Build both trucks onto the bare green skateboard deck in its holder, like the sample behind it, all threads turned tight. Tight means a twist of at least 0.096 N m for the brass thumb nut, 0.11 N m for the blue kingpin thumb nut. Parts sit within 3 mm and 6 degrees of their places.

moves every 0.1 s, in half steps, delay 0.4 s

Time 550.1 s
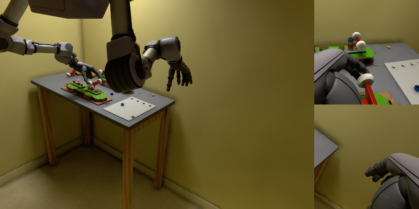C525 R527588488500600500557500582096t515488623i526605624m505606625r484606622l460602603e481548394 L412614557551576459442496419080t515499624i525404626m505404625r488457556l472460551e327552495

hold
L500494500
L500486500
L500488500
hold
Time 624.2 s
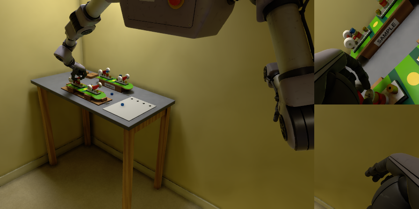C525 R624588434500600500557500582096t515488623i526605624m505606625r484606622l460602603e577548339 L382624581483597519442506419006t515470609i522442610m505456568r488459561l473461554e417528508

Lt500501500i500500499
Li500499500
Lt500501500
Lt500502500i500495500m500500502r500500501l500501501
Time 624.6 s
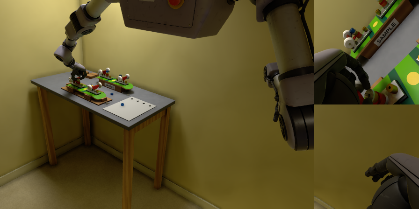C525 R624588434500600500557500582096t515488623i526605624m505606625r484606622l460602603e577548339 L382624581483597519442506419006t514470609i522442610m505456568r488459561l473461554e418528508

Lt501505500i501493500m500501504r500501503l500501503
Lt501507501i501491500m500501504r500501504l500501504
Lt501504500m500500503r500501504
Lt500501499m500500502l500500502
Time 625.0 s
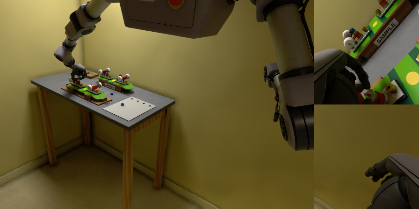C525 R624588434500600500557500582096t515488623i526605624m505606625r484606622l460602603e577548339 L382624580483597519442505419008t515471609i522441610m505456568r488459561l473461554e418528508

Lm500500502
L495484504501500502500
L499468503
L508462497497500499500
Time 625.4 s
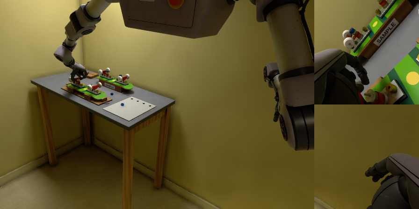C525 R624588434500600500557500582096t515488623i526605624m505606625r484606622l460602603e577548339 L382624580483597519442505419017t516477609i523432610m505457572r489460565l473462558e418528508

L548470502496496495500
L581476511496492495500
L591484511496492495500
L585486511495494493500
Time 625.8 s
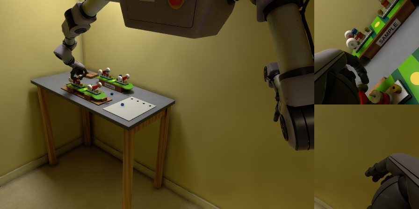C525 R623588434500600500557500582096t515488623i526605624m505606625r484606622l460602603e577548339 L381620581481596519442505419017t515476608i523431610m505457574r489460566l473462559e408523500

L574488511495494493500
L576486510498494494500
L579486511498492494500
L581486513498492494500
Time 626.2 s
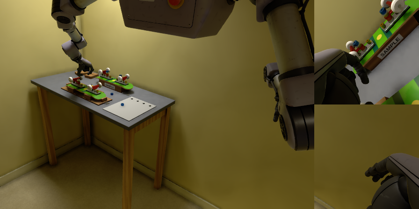C525 R624588434500600500557500582096t515488623i526605624m505606625r484606622l460602603e577548339 L394616582483597515445504416017t515476608i523431610m505457574r489460566l473462559e402516496

L591484515495492493500
L601482514495490493500
L604480515495490493500
L605480514495490493500
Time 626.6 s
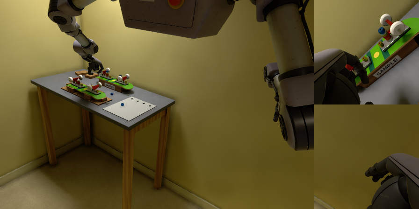C525 R624588434500600500557500582096t515488623i526605624m505606625r484606622l460602603e577548339 L409613583486598511449503414017t515476608i523431610m505457574r489460566l473462559e401518492

L604480515495490493500
L604482515495490493500
L606480516495490491500
L583486510497486492500
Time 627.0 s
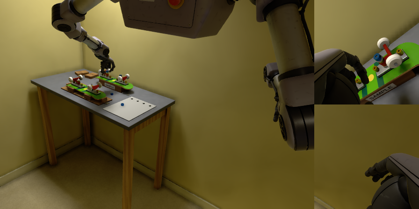C525 R624588434500600500557500582096t515488623i526605624m505606625r484606622l460602603e577548340 L432609587490599507456502410017t515476608i523431610m505457574r489460566l473462559e406528491

L512500493499468496500
L446516475499450498500
L410522469500442500500
L411522471500442500500
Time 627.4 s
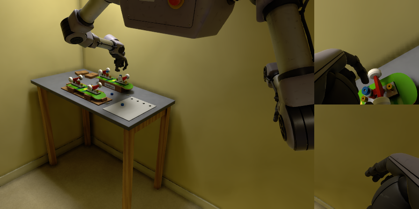C525 R624588434500600500557500582096t515488623i526605624m505606625r484606622l460602603e577548340 L451605589495600503461501408017t515476608i523431610m505457574r489460566l473462559e414537492

L411522471500440500500
L412522469500442500500
L410522469500440500500
L412522471500442500500
